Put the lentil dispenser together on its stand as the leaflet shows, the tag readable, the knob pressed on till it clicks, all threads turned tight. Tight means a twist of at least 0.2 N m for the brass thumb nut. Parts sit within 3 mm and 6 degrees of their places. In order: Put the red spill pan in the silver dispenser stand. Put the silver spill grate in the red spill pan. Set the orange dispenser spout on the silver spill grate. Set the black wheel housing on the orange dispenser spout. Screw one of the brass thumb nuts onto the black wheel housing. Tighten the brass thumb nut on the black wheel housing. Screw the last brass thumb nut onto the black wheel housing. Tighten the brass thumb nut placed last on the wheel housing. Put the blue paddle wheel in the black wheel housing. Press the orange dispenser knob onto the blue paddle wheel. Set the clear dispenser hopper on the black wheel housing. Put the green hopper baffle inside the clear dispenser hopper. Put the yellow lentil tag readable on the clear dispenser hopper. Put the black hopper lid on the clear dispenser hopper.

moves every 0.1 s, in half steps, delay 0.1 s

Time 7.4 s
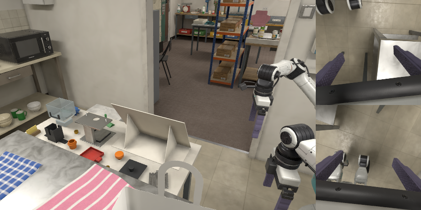C529 R609643448500600500527500596128e666588497 L592656362500600500473500404128e614601291

hold
R500496500 L500496500
R500484500e500484500 L500484500e500484500
R500468500e500466500 L500468500e500466500
R500456500e500456500 L500454500e500456500
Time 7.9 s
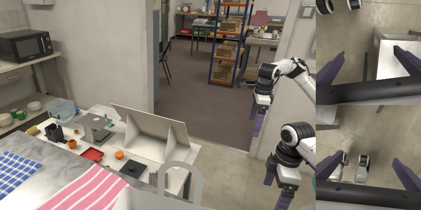C529 R609639448500600500527500596128e666585497 L592652362500600500473500404128e614597291

R500448500e499454497 L500448500e501454503
R500450500e499456497 L500450500e501456503
R500458500e500460500 L500458500e500460500
R500460500e500460500 L500462500e500460500
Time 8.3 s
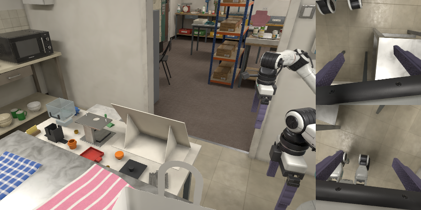C529 R609629448500600500527500596128e666575496 L592641362500600500473500404128e614587292

R500460500e500460500 L500462500e500460500
R500462500e500460500 L500462500e500460500
R500464500e499462502 L500462500e500462500
R500470500e499464502 L500470500e498464499
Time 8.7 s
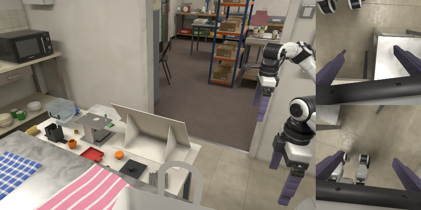C529 R609619448500600500527500596128e666566496 L592632362500600500473500404128e614578292

R500484500e501476503 L500484500e499476497
hold
hold
hold
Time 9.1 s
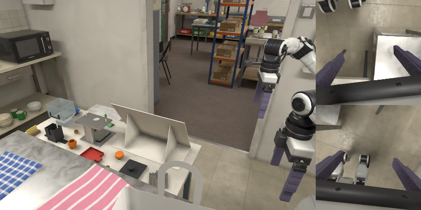C529 R609618448500600500527500596128e666563497 L592631362500600500473500404128e614576291

hold
L500488500
L500480500
L500476500
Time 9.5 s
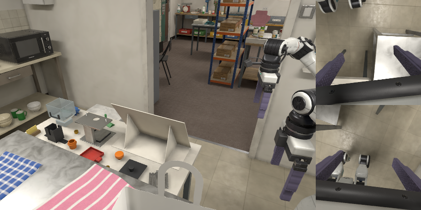C529 R609618448500600500527500596128e666563497 L592629362500600500473500404128e614575292

L500478500
hold
hold
L500500500
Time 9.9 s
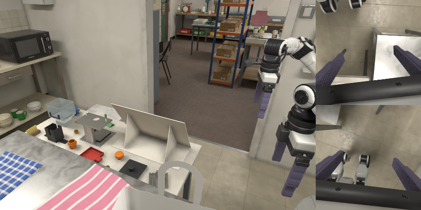C529 R609618448500600500527500596128e666563497 L592626362500600500473500404128e615574292

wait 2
B500500495
B500500485
B500500474
R501500503 L501500503 B500500463
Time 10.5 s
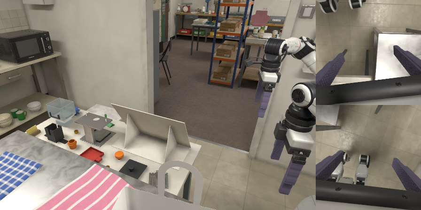C529 R612618452500600500531500595128e670563498 L591626367500600500469500405128e611574296

B500500454
R501500503 L501500503 B500500446
B500500439
B500500432
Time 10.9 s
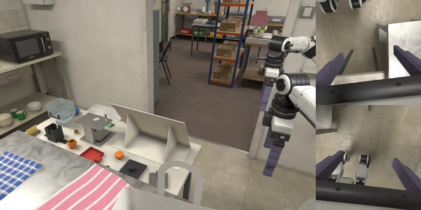C529 R624618466500600500546500589128e689563501 L590626385500600500454500411128e597574312

B500500427
B500500424
B500500423
B500500422
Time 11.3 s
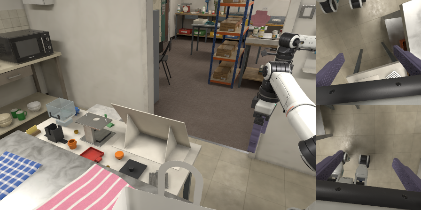C529 R647618483500600500568500574128e716563501 L593626414500600500432500426128e583574337

B500500423
B500500426
B500500430
B500500436
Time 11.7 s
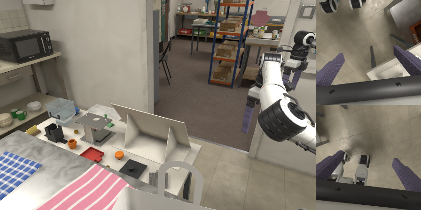C529 R668618491500600500581500559128e742563494 L601626434500600500419500441128e575574365

B500500443
B500500450
B500500459
B500500469
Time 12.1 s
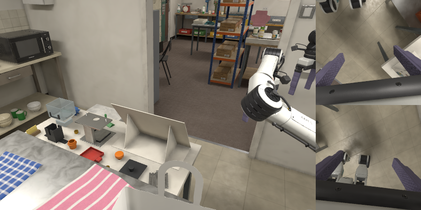C529 R685618495500600500589500546128e758563486 L610626449500600500411500454128e573574385

R498500499 L498500499 B500500480
B500500490
B502500498
R498500499 B507500500
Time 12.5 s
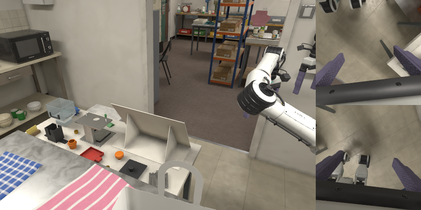C529 R689618496500600500591500542128e762563484 L612626453500600500409500458128e573574390

B513500499
L499500502 B519500498
B525500498
B531500497
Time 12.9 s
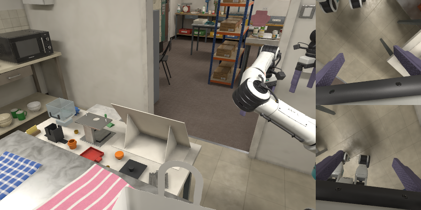C529 R686618503500600500591500542128e759563491 L609625460500600500409500458128e570574398

B537500496
B542500496
B547500496
B551500496
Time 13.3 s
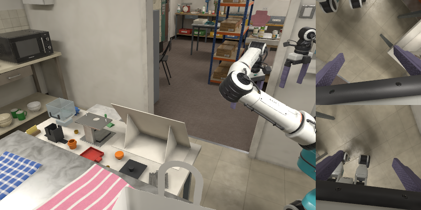C529 R679618519500600500591500541128e752563507 L602625478500600500409500459128e562574416

B555499495
B559499494
B562500494
B565500494
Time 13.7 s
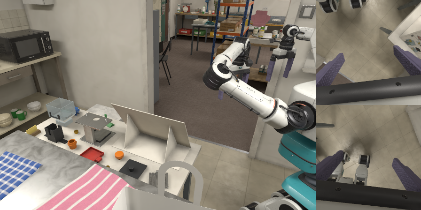C529 R671618543500600500592500539128e744563530 L593625503500600500408500461128e552574441

B568500494
B570500494
B571499494
B572499494
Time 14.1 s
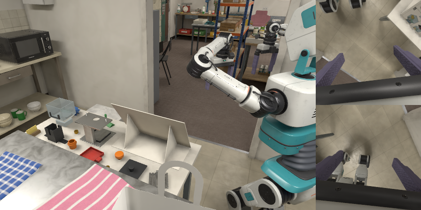C529 R661618572500600500593500537128e734563557 L582626533500600500407500463128e541574472

B572500493
B572500493
B571499494
B570499494
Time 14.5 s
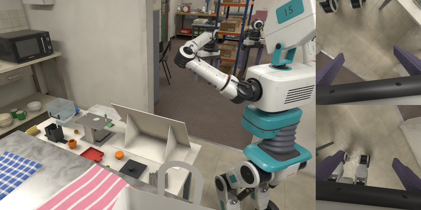C529 R651618605500600500594500535128e724563585 L571626568500600500406500465128e529574504

B569500494
B567500494
B563500494
B560500494
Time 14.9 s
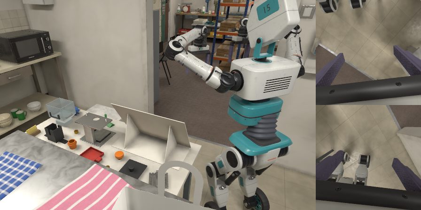C529 R643618630500600500594500534128e715563612 L563626594500600500406500466128e519574535

B557500495
B553499496
B548499496
B543500496
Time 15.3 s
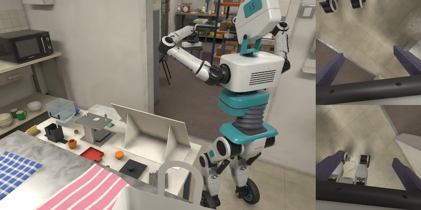C529 R637618652500600500595500532128e709563633 L557626617500600500405500468128e512574559

B538500496
B533500497
B527500498
B521500498
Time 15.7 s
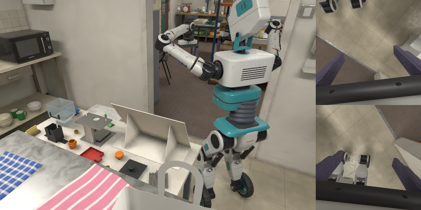C529 R633618666500600500595500532128e705563646 L553626632500600500405500468128e507574574

B515500498
B509500499
hold
B502500503
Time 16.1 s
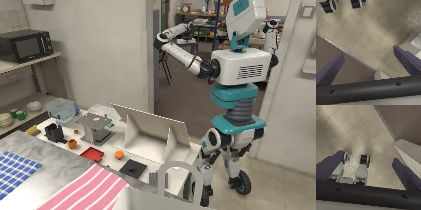C529 R632618670500600500595500531128e704563650 L551626637500600500405500469128e506574579

B505500508
B509500514
B513500520
B516500526
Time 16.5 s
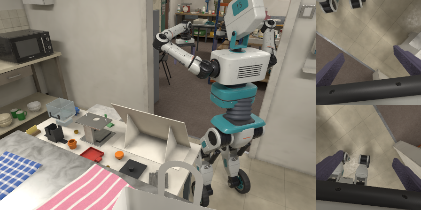C529 R627618673500600500594500535128e699563656 L548626636500600500406500465128e504574577

L498500499 B519501531
B522501535
R497500501 B525501540
B528501546
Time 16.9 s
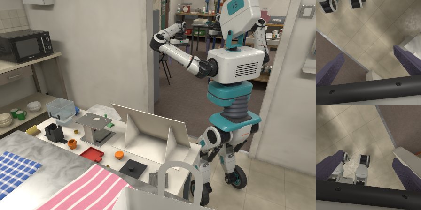C529 R611618681500600500589500545128e685563672 L536625636500600500411500455128e499574572

B531501551
L498502499 B533502555
B535502558
R498500499 B538502562
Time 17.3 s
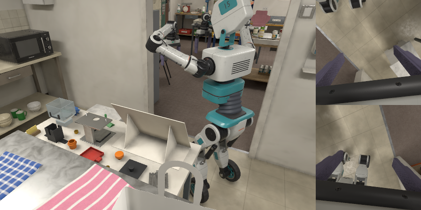C529 R586618690500600500581500559128e660563693 L519626632500600500419500441128e494574563

B541502566
B543503570
B544503573
B546503576
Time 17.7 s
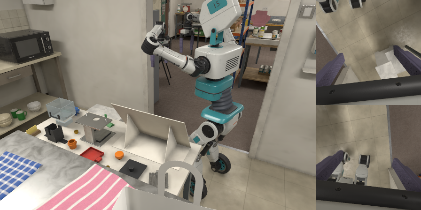C529 R551618694500600500566500575128e623563713 L499626624500600500434500425128e488574551

B547504578
B549504580
L499500497 B550504581
R499500497 B550504583
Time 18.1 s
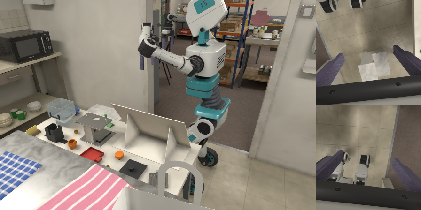C529 R512618690500600500546500589128e577563726 L478626609500600500454500411128e486574536

B550504584
B551504584
B552504584
B552504584
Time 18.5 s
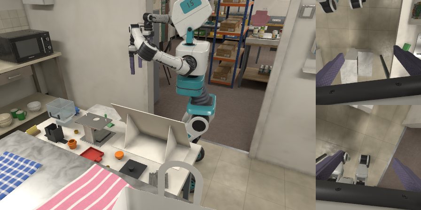C529 R473618675500600500522500598128e526563726 L461626588500600500478500402128e487574519

B551504584
B550504583
B549503582
B548503580
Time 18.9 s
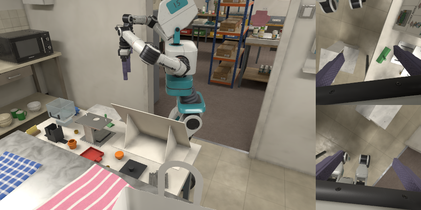C529 R435618648500600500493500600128e478563714 L449626561500600500507500400128e493574504

B547503578
B546504576
B545503573
R500500500 B543503570
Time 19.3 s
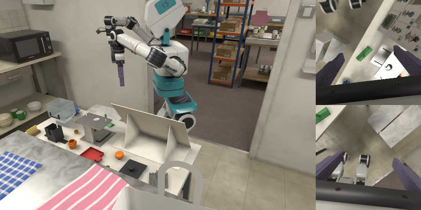C529 R414618623500600500473500596128e437563693 L445626540500600500527500404128e501574492

B541502566
B538502563
B536502559
B533502555
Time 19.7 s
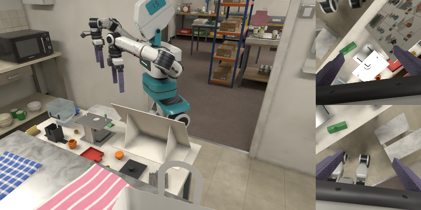C529 R398618592500600500453500588128e408563668 L446626518500600500547500412128e510574484

B531501550
L499500502 B528501546
B525501541
B522501536
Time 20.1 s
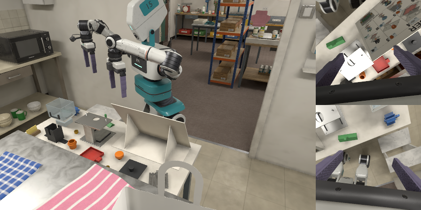C529 R391618571500600500441500581128e390563647 L448626504500600500559500419128e517574479

R501498503 B519501531
B515500526
B512500520
B509500514
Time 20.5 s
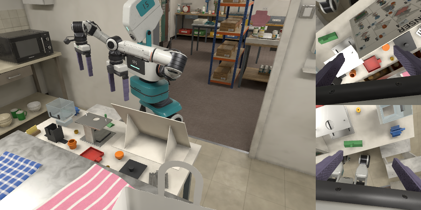C529 R389618560500600500436500577128e381563634 L451626497500600500564500423128e521574476

R499500502 L499500502 B505500509
hold
hold
hold
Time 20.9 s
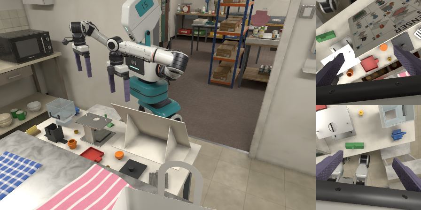C529 R389618558500600500435500576128e380563631 L451626496500600500565500424128e522574476

hold
hold
R482502505 L490508489500492500460
R461508513 L477520474502482501460
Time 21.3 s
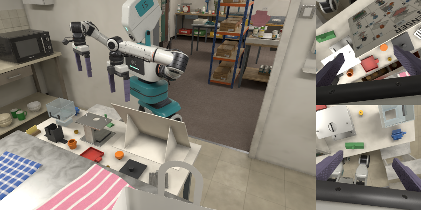C529 R387618559500600500435500576128e379564632 L451626495500600500567500426128e522574476

R432520520 L462542458501466503460
R410530525 L454562446501450503500
R396534530e481530528 L452576441503432503460e480522491
R389534531e484528526 L455586440505418504462e483526490
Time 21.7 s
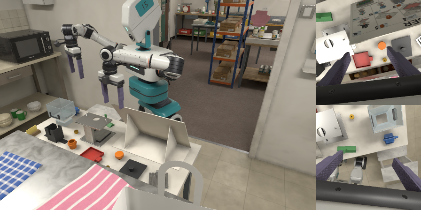C529 R369624564501600500435500576128e375570638 L441639485498600502589502455088e517578474

R387534532e483530519 L461590445506412505500e485530489
R387534532e484530510 L466592449506412505500e485532489
R385534531e487528501 L470594454506412505500e485532489
R387534532e488526492 L474596455507412503500
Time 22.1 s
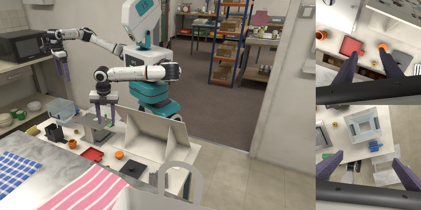C529 R344631571501600500435501576128e372577640 L433659474494600505598505520056e512585472

R393532528 L475600454510412502500
R403528524 L475602454510416502500
R428520518 L474596455508428501500
R454512510 L474584460506444501500
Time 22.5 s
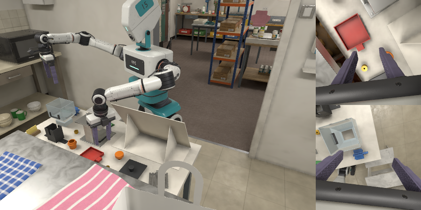C529 R324638577501600500435501576128e369582635 L428681463490599507568501573056e506595470

R479506503 L480562471504462502500
R494502499 L486542483503478503500
L493520492501490503500
hold
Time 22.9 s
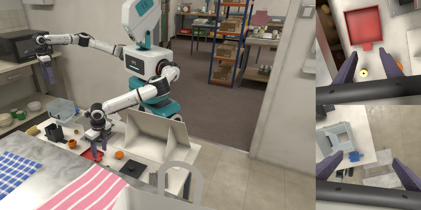C529 R321638578500600500435500576128e369583634 L425691459488599508552499586056e502601470

hold
L500500500
L500504500
L497516501
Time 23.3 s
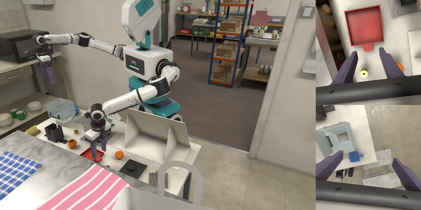C529 R321638578500600500435500576128e369583634 L425691459488599507552500585056e502601470

L497532501500498500500
L495542502e481514503
L495544502
L495538502
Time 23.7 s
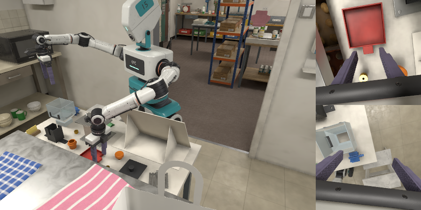C529 R321638578500600500435500576128e369583634 L423700460488599507551500586056e499604471

L497528501
L497514501
hold
hold
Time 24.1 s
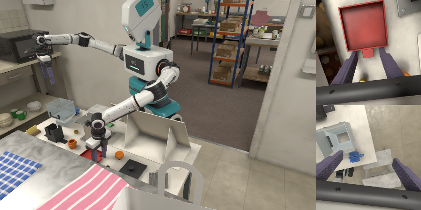C529 R321638578500600500435500576128e369583634 L423703460488599507551500586056e498606471

L500498500500500500460
L501500498500500500460
L500500500500500500460
hold
L500500500500500500460
hold
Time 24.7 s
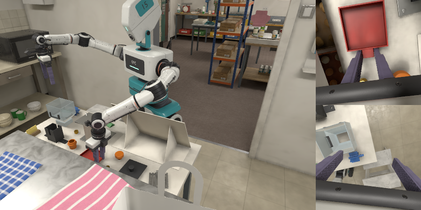C529 R321638578500600500435500576128e369583634 L423703460488599507551500586027e498606471

L500496500
L500484500
L500470500
L500466500
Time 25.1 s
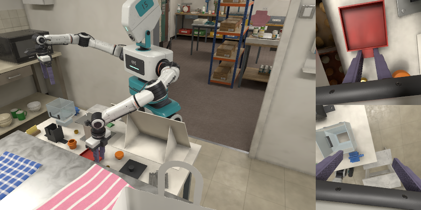C529 R321638578500600500435500576128e369583634 L423701460488599507551500586027e499605471

L500470500
L500480500
hold
hold
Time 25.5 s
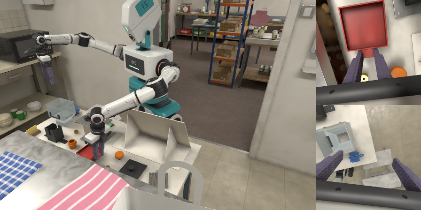C529 R321638578500600500435500576128e369583634 L423696460488599507551500586027e500603471

hold
hold
Le506520496
Le511534494
Re500500500 Le513540495
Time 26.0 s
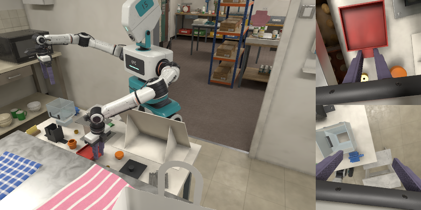C529 R321638578500600500435500576128e369583634 L423696460488599507551500586027e501606470

Le510538498
Le507536499
Le509546500
Le511556500
Re500500500 L499486502e515564500
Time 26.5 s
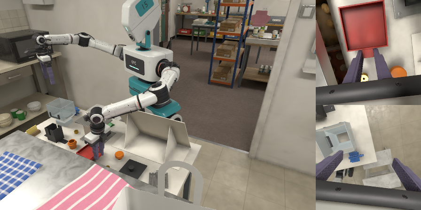C529 R321638578500600500435500576128e369583634 L423696460488599507551500586027e502609470

L497466501
L495442502498490499500
L479416517500480500500
L459410536500466500500
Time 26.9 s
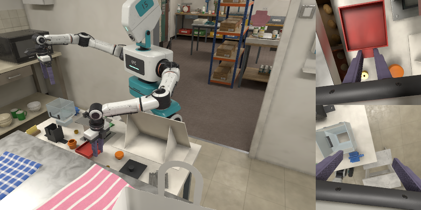C529 R321638578500600500435500576128e369583634 L422686461487599506547500588027e504613470

L440418554501452498500
L429428569501442498500
L427434579500432500500
L432442588500426500500
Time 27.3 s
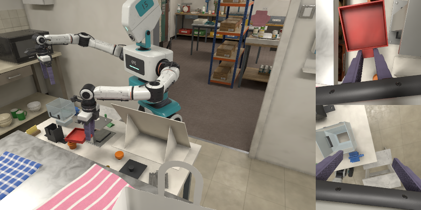C529 R321638578500600500435500576128e369583634 L409669474487599501510500599027e491605474

L435454596500422500500
L438466604500420500500
L440476609499422502500
L443484612499426502500
